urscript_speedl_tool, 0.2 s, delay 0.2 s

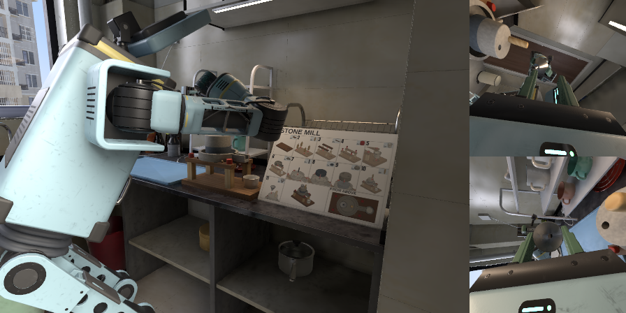R -112 1 1192, -9 27 96, 33 91 -23, 53. L -172 -14 1318, 62 0 -78, 8 -99 7, 40. Base. Camera 363, 0 19 98, 100 -1 0

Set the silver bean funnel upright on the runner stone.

speedl(in_tool([-0.039, 0.035, -0.005, -0.53, -0.05, -0.41]), a=5) # right
rq_move(144) # right
speedl(in_tool([0.000, 0.000, 0.000, 0.00, 0.00, 0.00]), a=5) # left
rq_move(162) # left
set_base([0.000, 0.000, 0.00])
